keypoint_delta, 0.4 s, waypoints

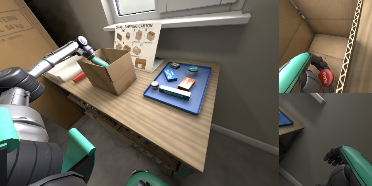R 480 244 145, 11 96 24, 39 -26 88, 61, tips 15 9 124, 21 85 125, 4 85 126, -12 85 122, -27 87 109. L -291 321 500, -26 94 -23, -93 -31 -19, 35, tips 15 -21 124, 24 -71 125, 6 -72 125, -11 -43 56, -22 -41 51. Base. Head 34 31. Camera 376, -12 70 71, 99 17 0

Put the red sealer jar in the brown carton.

R500500500502499504499501496t500500500i500500500m500500500r500499500l500500500 L500516500514505504487496498t501488498i499506499m500507498r500500500l501501501 B500500500
